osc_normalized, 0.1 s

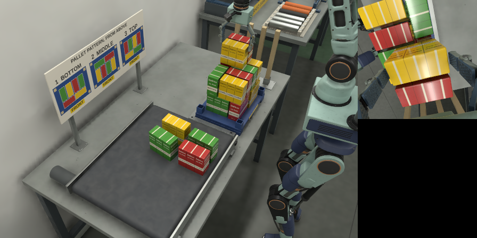R 470 -118 278, 0 -2 -100, 99 -12 0, 124. Base. Camera 174 1191 1065, 29 -66 -69, -91 -41 0

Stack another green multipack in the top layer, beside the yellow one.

[0.018, 0.027, 0.066, 0.000, 0.000, 0.000, -0.79, 0.000, 0.000, 0.000]
